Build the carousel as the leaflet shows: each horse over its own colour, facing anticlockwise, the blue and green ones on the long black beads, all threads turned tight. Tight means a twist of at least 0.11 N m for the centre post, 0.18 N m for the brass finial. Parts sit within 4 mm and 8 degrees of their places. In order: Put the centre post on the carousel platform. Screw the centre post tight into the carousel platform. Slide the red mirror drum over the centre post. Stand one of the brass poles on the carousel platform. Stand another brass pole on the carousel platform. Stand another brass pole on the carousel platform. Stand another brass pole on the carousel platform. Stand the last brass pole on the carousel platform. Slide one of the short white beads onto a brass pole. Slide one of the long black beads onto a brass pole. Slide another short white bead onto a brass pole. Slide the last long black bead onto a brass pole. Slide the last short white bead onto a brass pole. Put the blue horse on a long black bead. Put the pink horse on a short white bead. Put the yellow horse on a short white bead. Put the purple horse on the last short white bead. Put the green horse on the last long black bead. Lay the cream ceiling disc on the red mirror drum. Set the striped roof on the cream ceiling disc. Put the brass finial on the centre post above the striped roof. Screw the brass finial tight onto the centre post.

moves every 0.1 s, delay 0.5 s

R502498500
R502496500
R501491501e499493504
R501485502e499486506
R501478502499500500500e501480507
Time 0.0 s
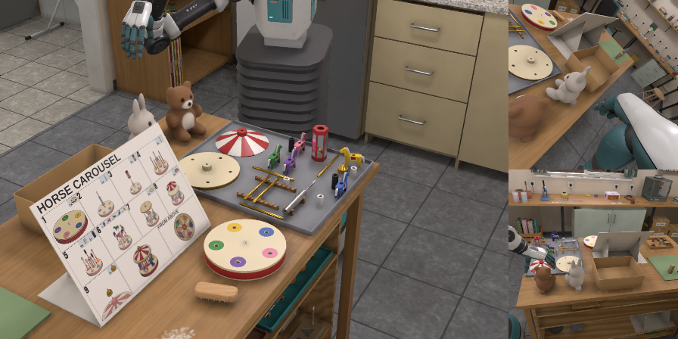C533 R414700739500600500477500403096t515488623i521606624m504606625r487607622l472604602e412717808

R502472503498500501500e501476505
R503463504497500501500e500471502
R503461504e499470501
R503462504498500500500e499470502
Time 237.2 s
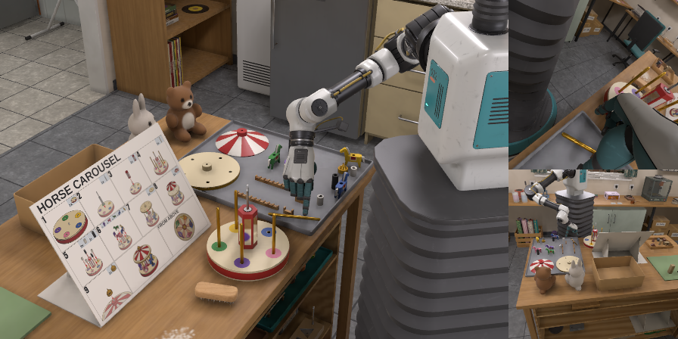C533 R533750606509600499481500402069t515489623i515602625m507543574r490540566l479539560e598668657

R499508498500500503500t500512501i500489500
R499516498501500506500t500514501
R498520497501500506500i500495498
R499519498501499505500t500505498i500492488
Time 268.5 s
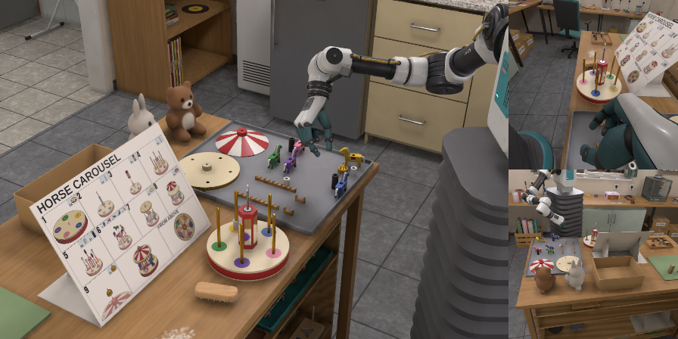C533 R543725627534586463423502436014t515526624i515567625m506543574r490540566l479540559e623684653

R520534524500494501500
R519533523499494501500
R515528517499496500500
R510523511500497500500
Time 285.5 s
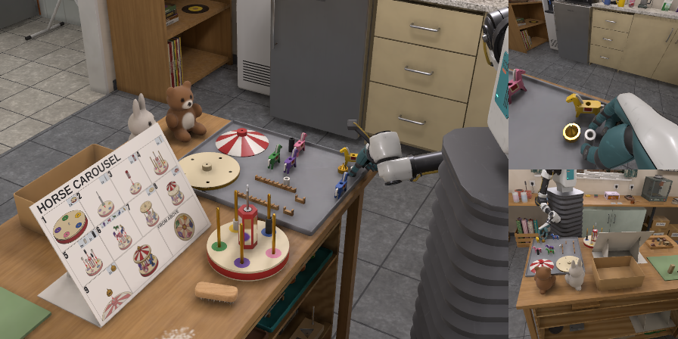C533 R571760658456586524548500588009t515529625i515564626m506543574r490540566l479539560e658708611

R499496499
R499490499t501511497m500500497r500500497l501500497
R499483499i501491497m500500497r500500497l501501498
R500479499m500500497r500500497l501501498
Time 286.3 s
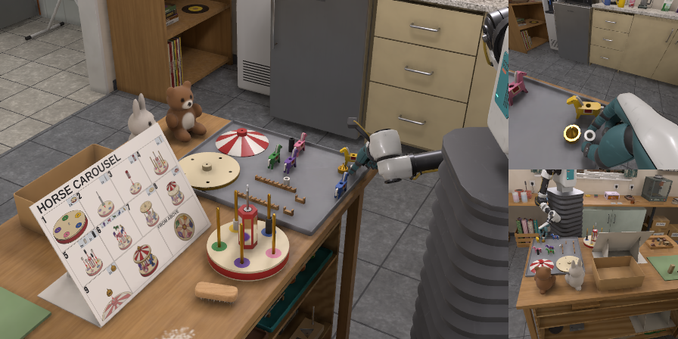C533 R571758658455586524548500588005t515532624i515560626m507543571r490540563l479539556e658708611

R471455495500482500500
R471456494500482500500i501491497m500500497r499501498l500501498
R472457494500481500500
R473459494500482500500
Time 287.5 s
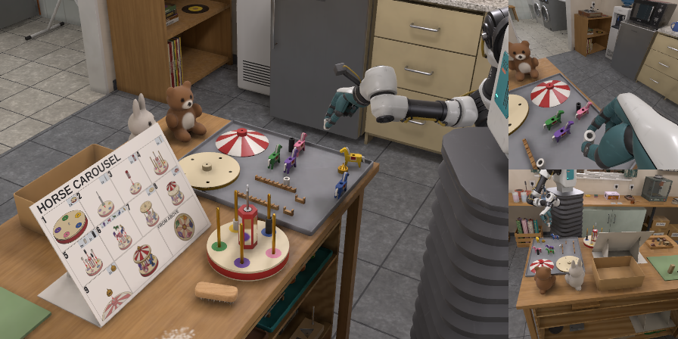C533 R549717653450587499499501600006t515531625i516559626m507545563r490543556l478542550e650700634

hold
R500500499
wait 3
B500501503
B500506513
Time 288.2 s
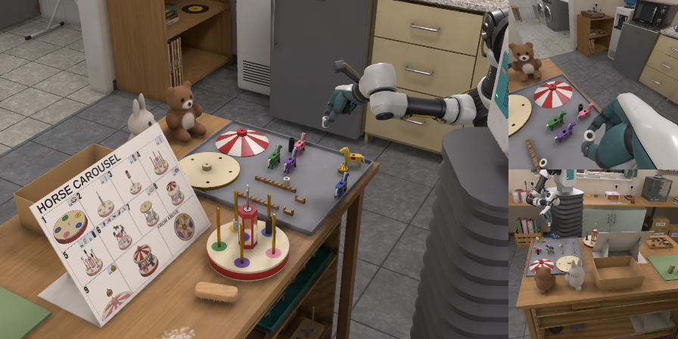C533 R548716653450587499499501600006t515531625i516559626m507545563r490543556l478542550e649699635

B501512528
B502518543
B502523555
B502527563
B502530570
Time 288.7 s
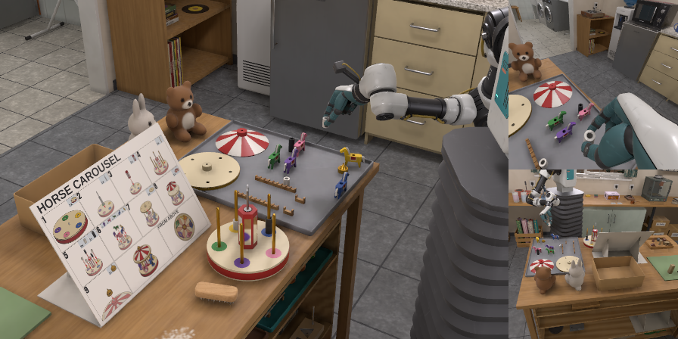C533 R548717653450587499498501600006t515531625i516559626m507545563r490543556l478542550e649699635

Rt502509497 B502531573
B502531573
B502529569
B502526562
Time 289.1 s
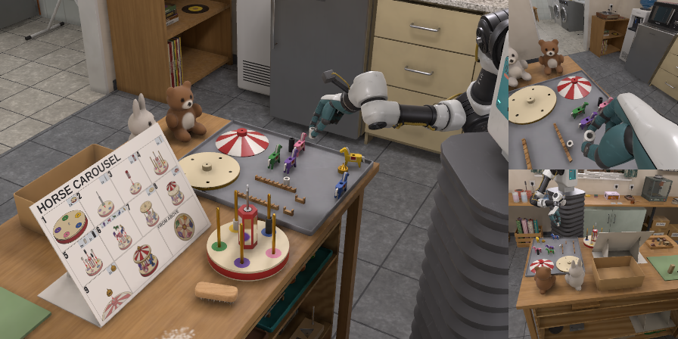C533 R536717634450587493487501599006t515531625i516559626m507545563r490543556l478542550e638700628

B502522552
B501517541
B501511527
B500505512
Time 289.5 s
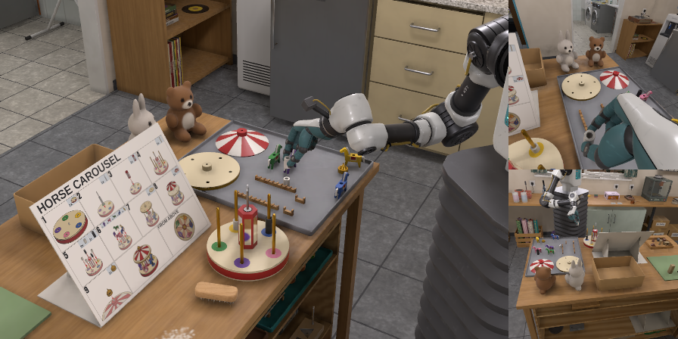C533 R518717597453587482466501594006t516531624i516559626m507545563r490543556l478542550e620699614

hold
hold
R501498498
hold
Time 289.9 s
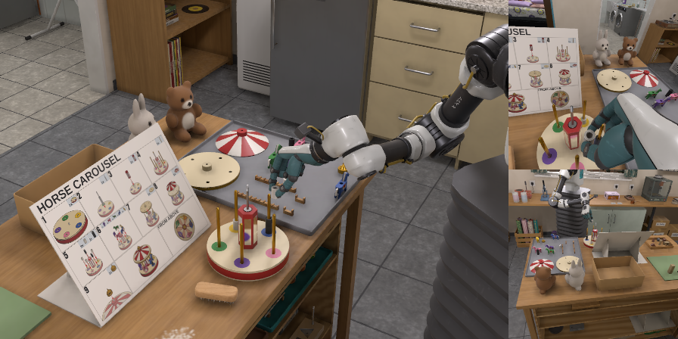C533 R511717567457587475451501587006t516531624i516559626m507545563r490543556l478542550e608699601

hold
hold
hold
hold
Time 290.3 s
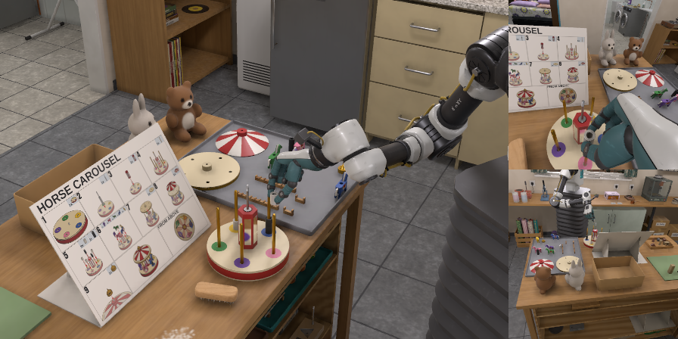C533 R511717564457587474449501586006t516531624i516559626m507545563r490543556l478542550e607699599

R500506499
R500512499
R500514499
R500511499501499500500
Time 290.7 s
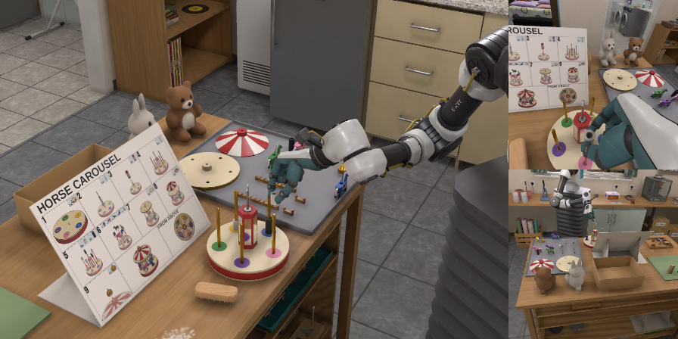C533 R511717563457587474449501586006t516531624i516559626m507545563r490543556l478542550e607699598

R500506499
hold
R500500499
hold
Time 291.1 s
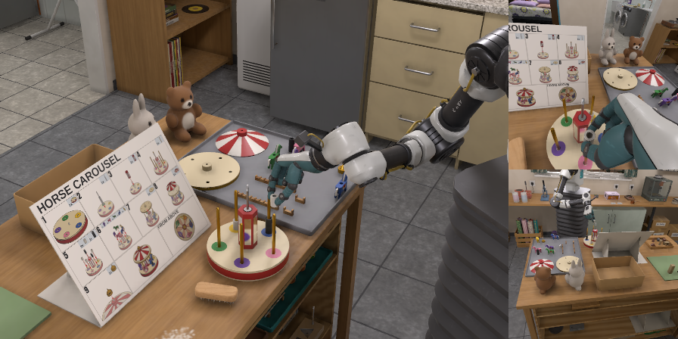C533 R511719563457587474449501586006t516531624i516559626m507545563r490543556l478542550e608700597

hold
R500503498500500501500
R500508498
R501511499499501501500
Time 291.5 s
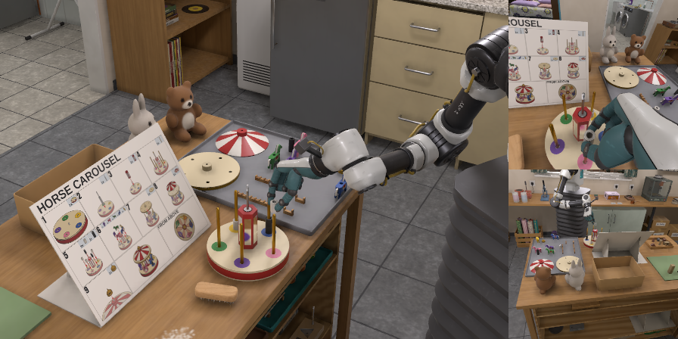C533 R511722564458587474449500586006t516531624i516559626m507545563r490543556l478542550e610701596

R501513499
R500522499
R500532498
R500538498
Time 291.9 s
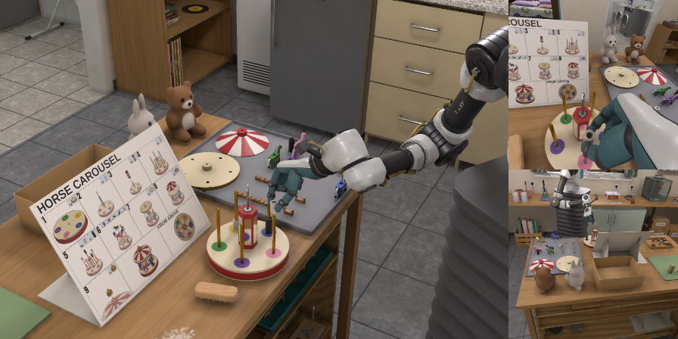C533 R511723564457587474449500586006t516531624i516559626m507545563r490543556l478542550e611701596

R500540499
R500539499
R500536499
R500527499
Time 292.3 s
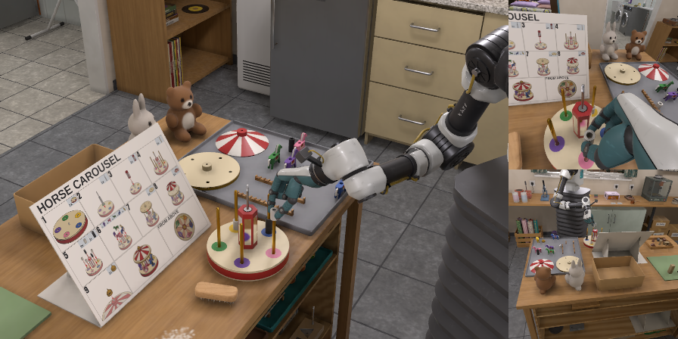C533 R511729564456586474449500586006t516531624i516559626m507545563r490543556l478542550e614703593

R500517499
R500507499
hold
hold
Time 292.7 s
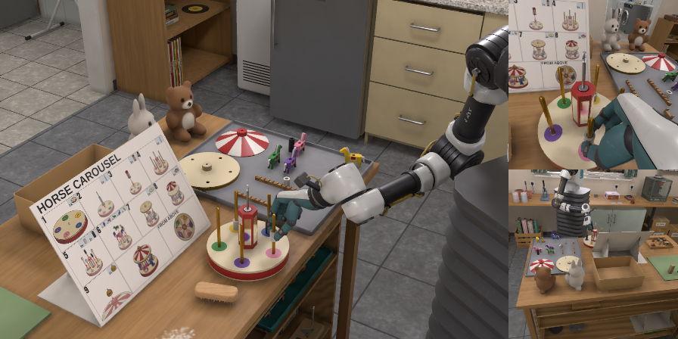C533 R511745564456586474449500586006t516531624i516559626m507545563r490543556l478542550e618706587

hold
Rt500505499i500496499
Rt499500500i500500501
Rt500498500i500502500
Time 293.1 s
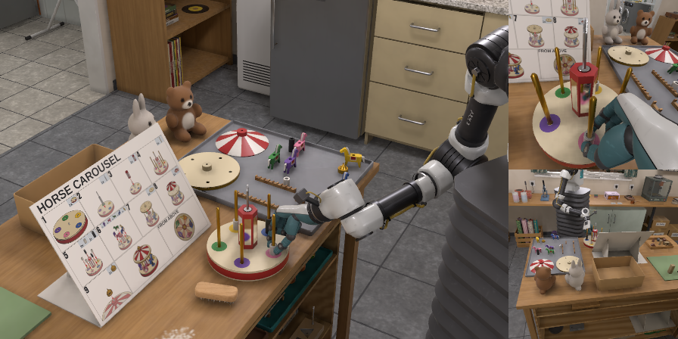C533 R511754563456586474449500586006t516531624i516559626m507545563r490543556l478542550e619707584

Rt500496500i500504499
Rt500494500i499508499m500500502r500499502l500499501
Ri499507499m500497504r500496504l501498505
Rt500499500i500504500m500499507r500499505l500499504
Rm500500506r500499503l501498504
R500492499i500499500m499500506r500501505l501499504
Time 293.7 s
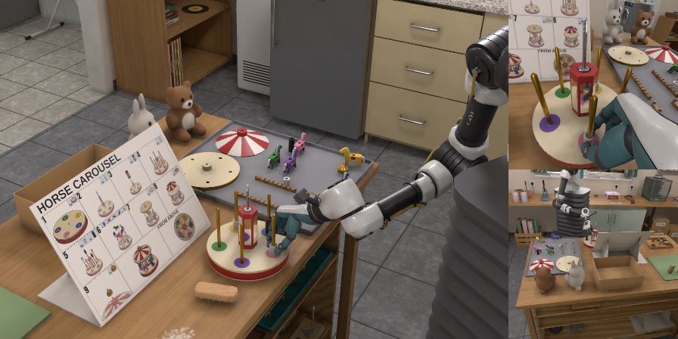C533 R511754564456586474449500586009t515529624i516561626m507545563r490543556l478542550e619707584

R500481499m499500505l501499504
R500470499m500500502
R500463499m500501502r500500502l500500502
R500459499
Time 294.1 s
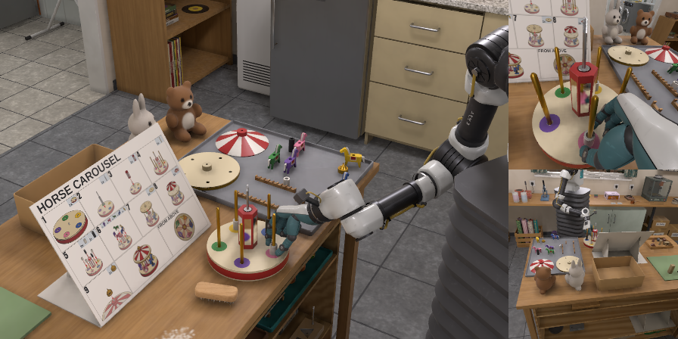C533 R511754564456586474449500586016t515525624i515568625m507543568r490541560l478540554e619707584

R500458499r500499501
R500457498r500499501
R500457498
R500460499
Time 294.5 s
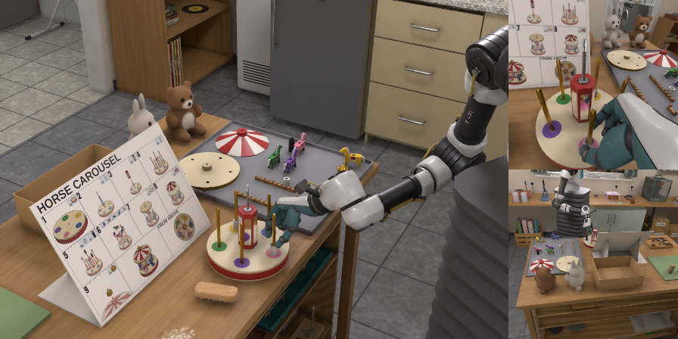C533 R511746564456586474449500586015t515526624i515568625m506543573r490541564l479539559e619706586

R499469499
R499480499
R500491498
hold
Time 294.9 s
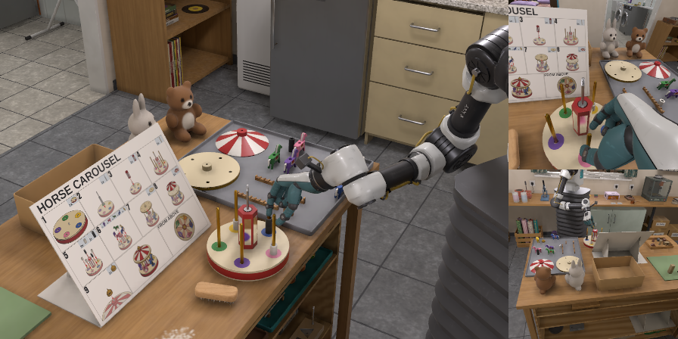C533 R511730564456586474449500586015t515526624i515568625m506543574r490540566l479539560e615703593

R500499498
hold
hold
hold
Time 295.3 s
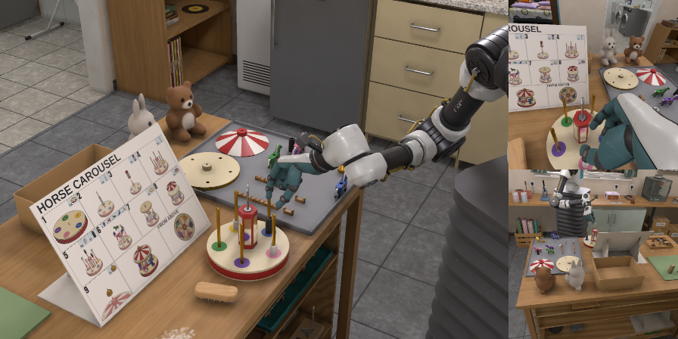C533 R511719564456586474449500586015t515526624i515568625m506543574r490540566l479539560e609700598

B500499499
B499496497
B497491495
B495487492
B493482489
B492478486
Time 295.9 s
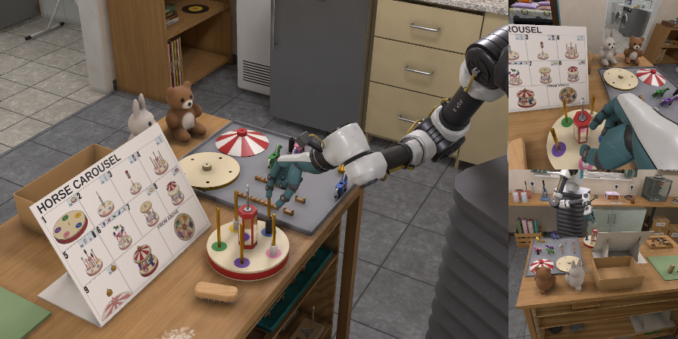C533 R511719564456586474449500586015t515526624i515568625m506543574r490540566l479539560e609699598

B491474484
B490471482
B488468480
B487465478
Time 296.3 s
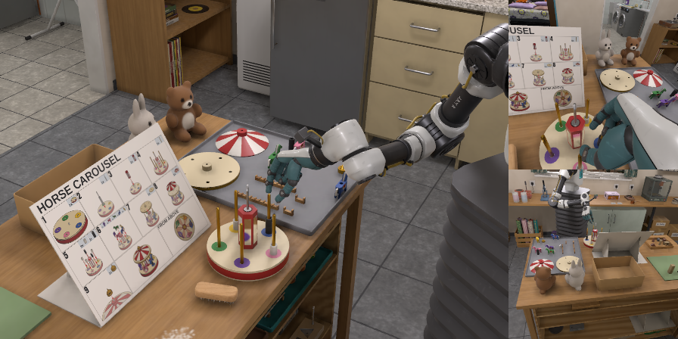C533 R511719570456586475451500587015t515526624i515568625m506543574r490540566l479539560e609699602

B486463477
B486461475
B485459474
B485459474
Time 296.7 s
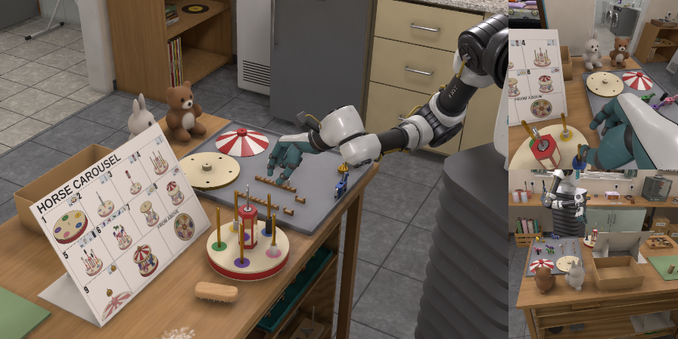C533 R512719589455586477455500590015t515526624i515568625m506543574r490540566l479539560e612699615

B484458474
B484458474
B485459474
B485460474
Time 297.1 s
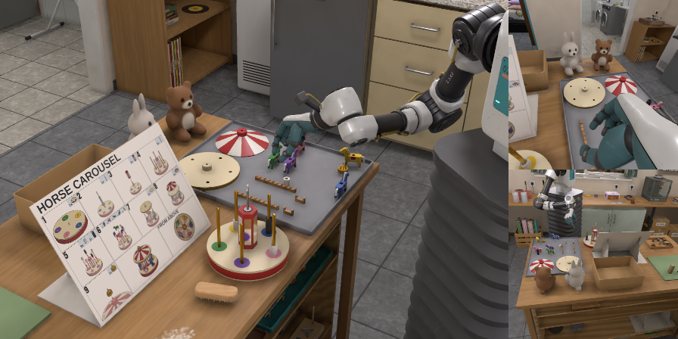C533 R515719616453586480462500592015t515526624i515568625m506543574r490540566l479539560e616699634

B486462475
B487464477
B487466479
B488468481
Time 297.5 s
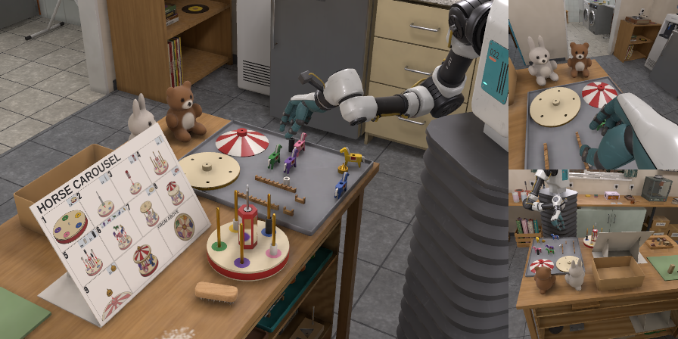C533 R521719645452586484469500595015t515526624i515568625m506543574r490540566l479539560e623699654

B490472482
B492475484
B493480487
B494484490
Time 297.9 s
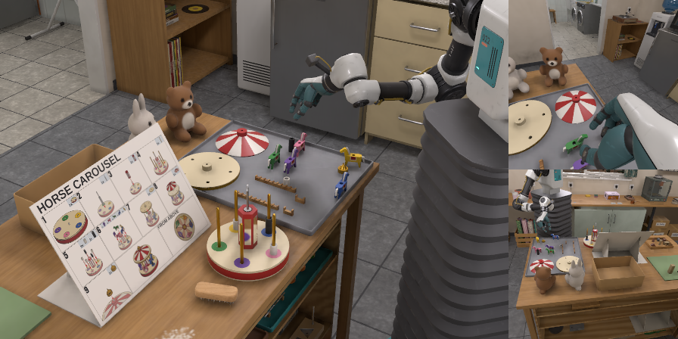C533 R528719670451586488476500597015t515526624i515568625m506543574r490540566l479539560e631700672

B496488493
B497492495
hold
hold
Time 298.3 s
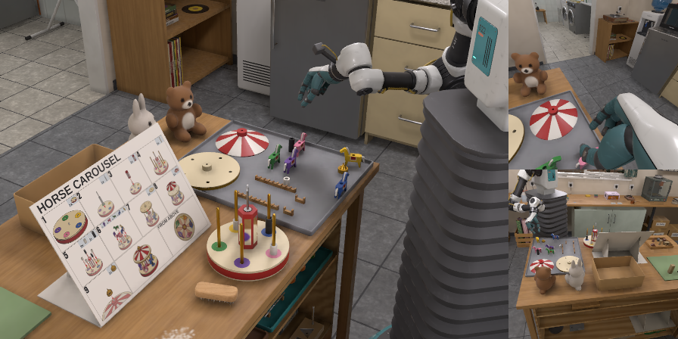C533 R535719688450586490481501598015t515526624i515568625m506543574r490540566l479539560e638700686

hold
hold
hold
hold
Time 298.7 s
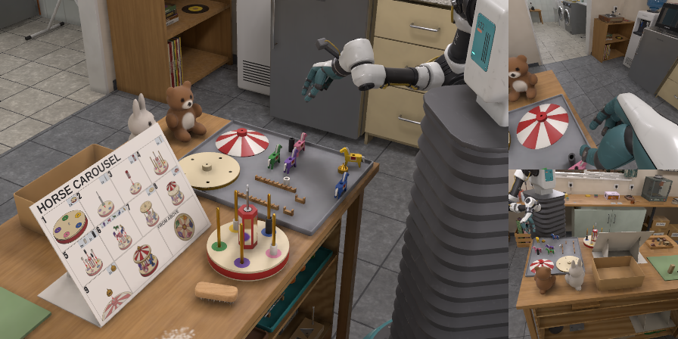C533 R537719695450586491483501599015t515526624i515568625m506543574r490540566l479539560e641700691

hold
hold
hold
R498500498500497497500t500498500i500502500
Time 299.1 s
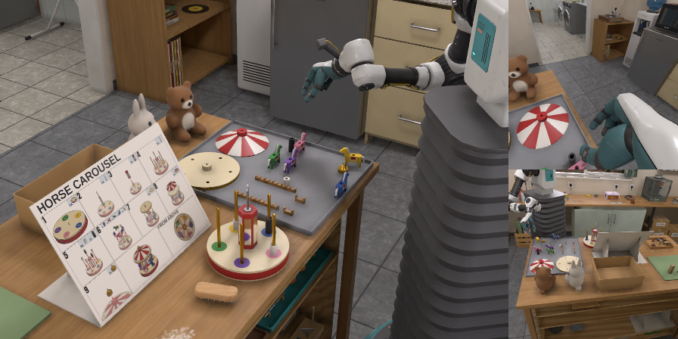C533 R537719695450586491483500599015t515526624i515568625m506543574r490540566l479539560e641700692

R497501499501493494500
R496502500501489490500
R496504499501487488500
R495504499501485487500
R495505498501484486500
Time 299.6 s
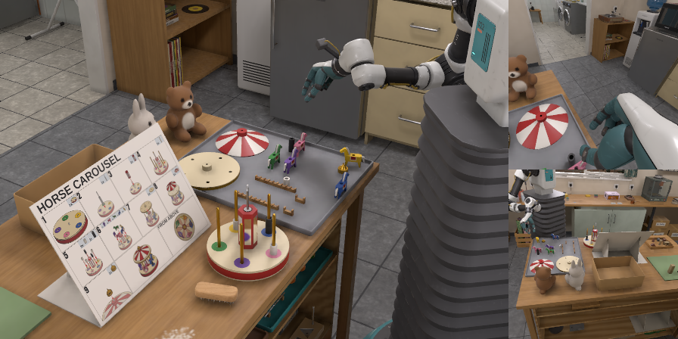C533 R537719695450586491483500599015t515526624i515568625m506543574r490540566l479539560e641699692

R494504498501484486500
R494505498500484487500
R494505498500484487500
R495505498500483488500
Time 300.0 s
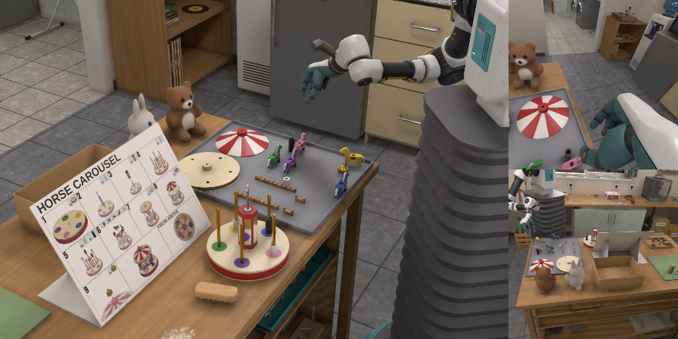C533 R537720695462591486471502596018t515524624i515569625m506544574r490540566l479539560e638696698

R495505498499483488500
R495505499499484489500
R495505499499484491500
R495505498498484492500
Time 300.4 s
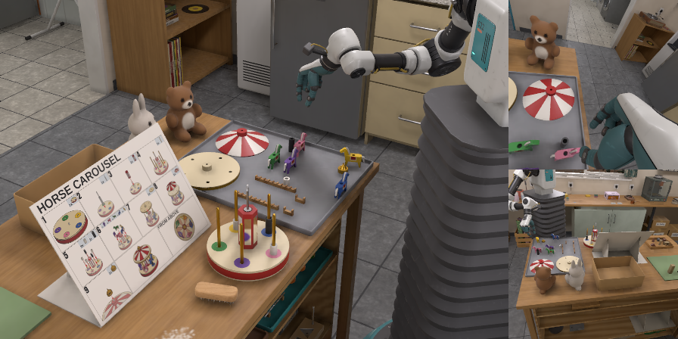C533 R535723695483597481452508587018t515524624i515569625m506544574r490540566l479539560e633692703

R496505498498484492500
R496505498497484492500
R496505498497484493500
R496505498497484494500
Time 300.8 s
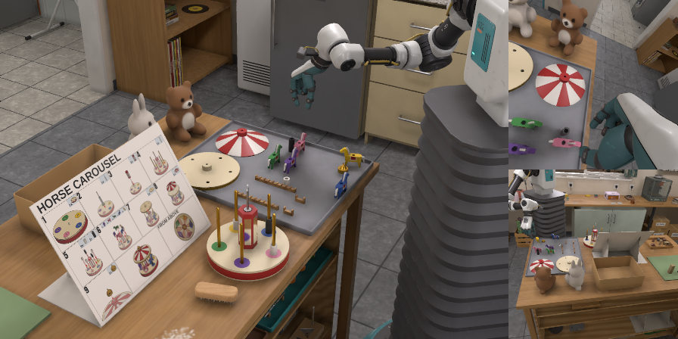C533 R534726694504598479436519574018t515524624i515569625m506544574r490540566l479539560e627690705

R497506498497484495500
R496505498496484496500
R496505498495484496500
R496505498495483497500
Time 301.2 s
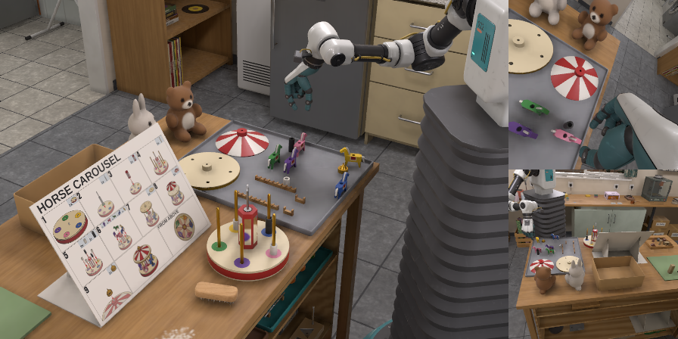C533 R533728694520596478423529558018t515524624i515569625m506544574r490540566l479539560e622689704

R497506498495483497500
R497506498495483498500
R497505498495483499500
R497505498494484500500
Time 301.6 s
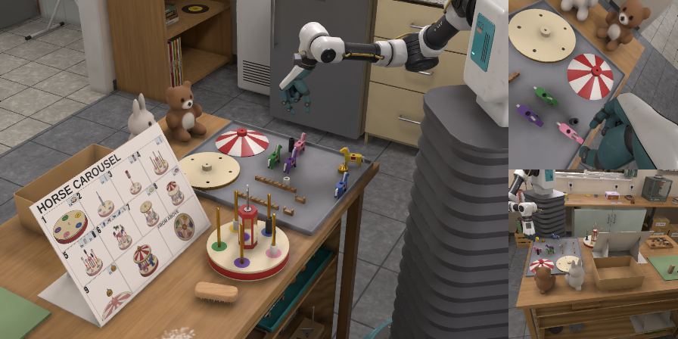C533 R532731694532593480415537538018t515524624i515569625m506544574r490540566l479539560e618689703

R497505498494484501500
R498506499494484502500
R498506498494483503500
R498505498493484504500
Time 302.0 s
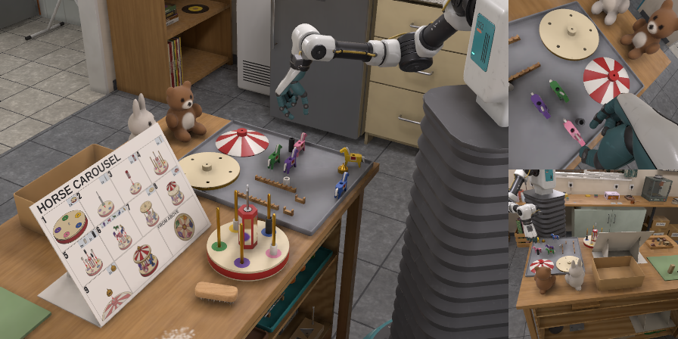C533 R531734694540590481411543514018t515524624i515569625m506544574r490540566l479539560e614689702

R498505498493485504500
R499505499493485505500
R498504499493486506500
R499504499494486507500
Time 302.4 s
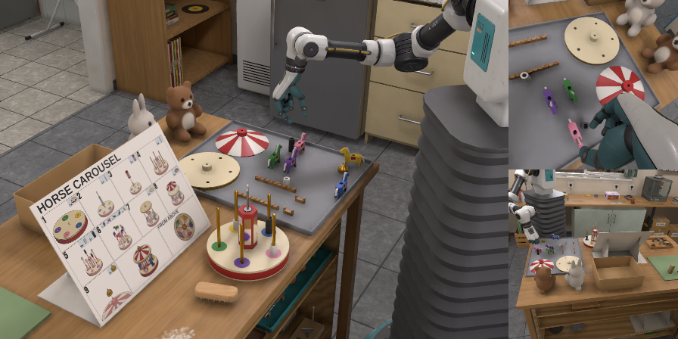C533 R530736693544589484410543490018t515524624i515569625m506544574r490540566l479539560e611689702

R499505499494486508500
R499505498493486509500
R499505498493487510500
R499505499493487510500
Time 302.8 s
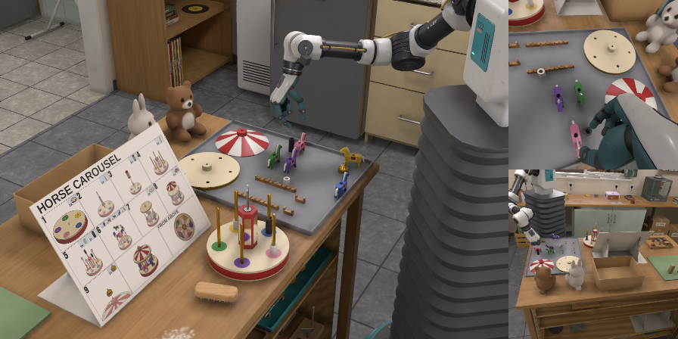C533 R529739693542589485413536467018t515524624i515569625m506544574r490540566l479539560e609688702

R500506499493487510500
R499506499493488510500
R499507499495490509500
R500508498496493506500
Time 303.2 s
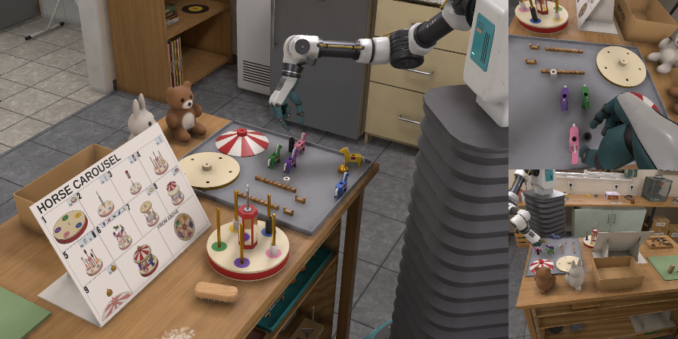C533 R528742693536592484418523448018t515524624i515569625m506544574r490540566l479539560e608687703

R501506498
hold
hold
hold
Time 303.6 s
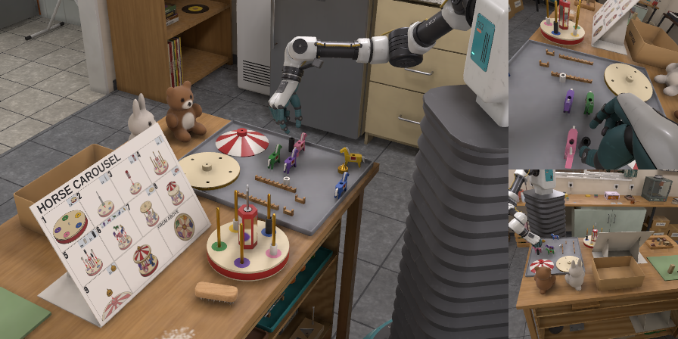C533 R527745693526595480427506432018t515524624i515569625m506544574r490540566l479539560e607686703

hold
hold
R501497500
hold
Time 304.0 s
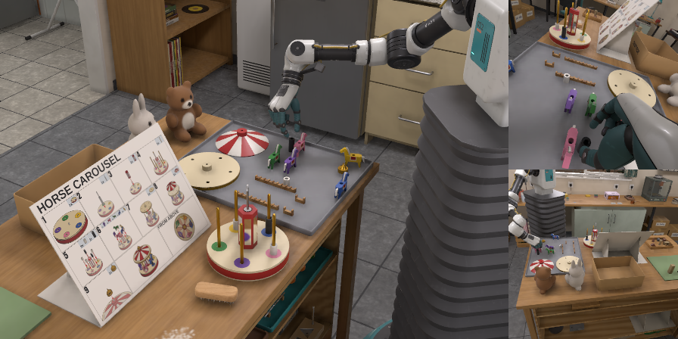C533 R527748692522595478431500428018t515524624i515569625m506544574r490540566l479539560e606686702

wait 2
R501507499
R501515499
R501517499
R501514499501500501500
R501510499
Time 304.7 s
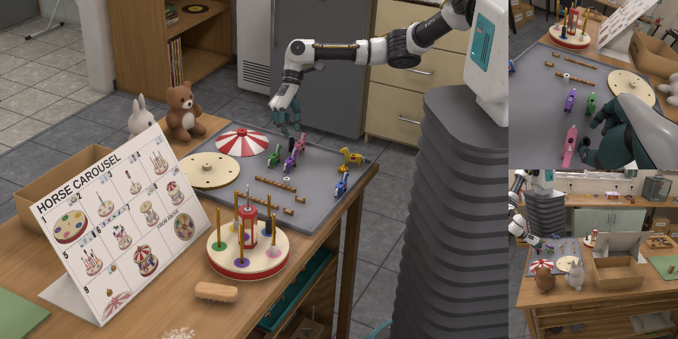C533 R527747693522595478431500428018t515524624i515569625m506544574r490540566l479539560e606686702

R501506499
R501502499
hold
hold
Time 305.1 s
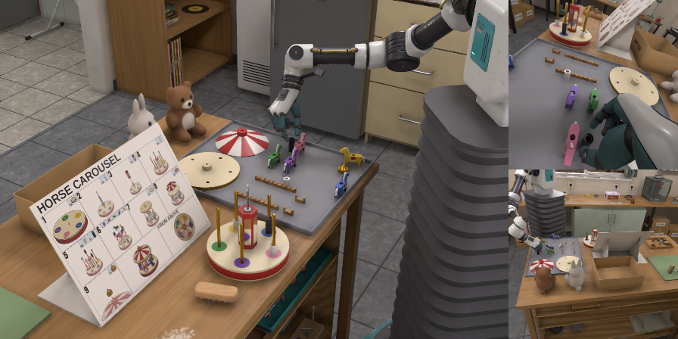C533 R527752693523595478431500428018t515524624i515569625m506544574r490540566l479539560e605688700

hold
Rt500505500i500496500
hold
Rt500505500i500495500
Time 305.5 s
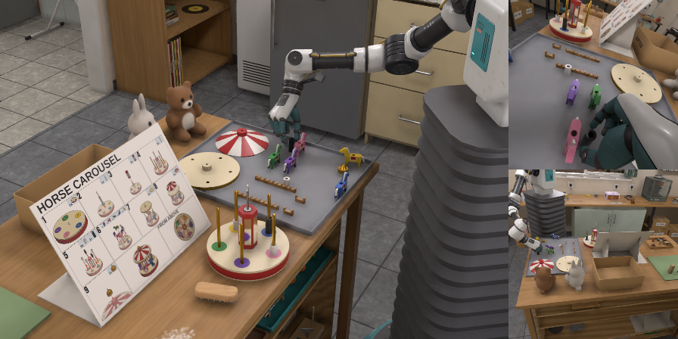C533 R527756693522595479431500428018t515524624i515569625m506544574r490540566l479539560e604689698

Rt500504500i500495500
Rt500504500i500495500
Ri500495500
Rt499504500i500495500
Rt500503499i501497499
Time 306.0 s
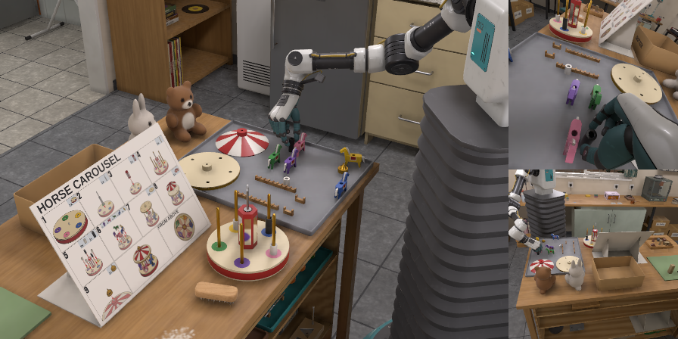C533 R527756693522595479431500428012t515528624i515566625m506544574r490540566l479539560e604689698

Rt500507498i501493498m500500497r500500498l500500498
Rt501508497i501492497r500500497l501500497
R501495499t501509497i501491497m500500497r500500497
R500488499t501509498m500500497r500500497l501501497
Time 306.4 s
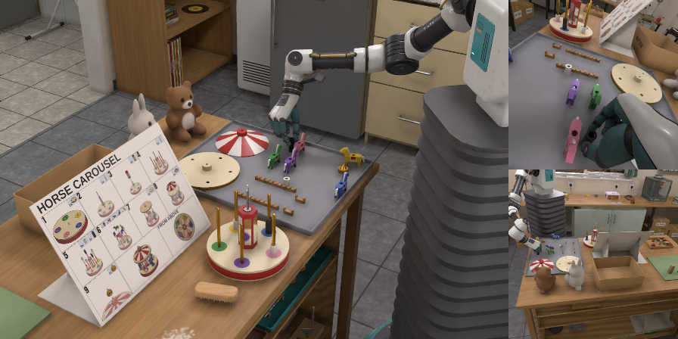C533 R527756693522595479431500428007t516531625i515562626m506544574r490540566l479539560e604689698

R500480499m500500497r500500497
R500473498m500500497r500500497l500500498
R498465493499499499500m500500497r500500497l500500498
R493457484499498499500
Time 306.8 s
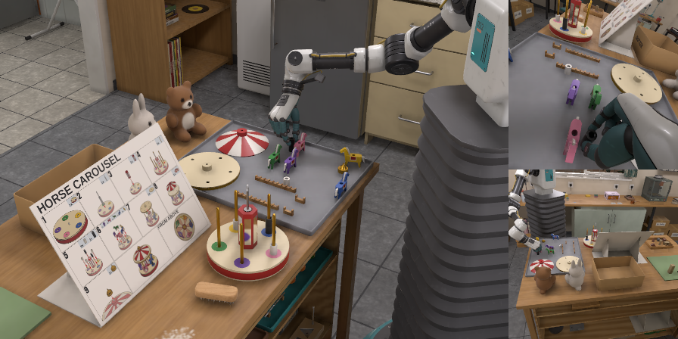C533 R527756693522595479431500428005t515532624i516560625m506544572r490540564l479539557e604689698

R488451476500497500500m500500497r500501497l500501498
R486447472500496500500
R486446471500496500500m500500497l500501498
R487448473499496500500
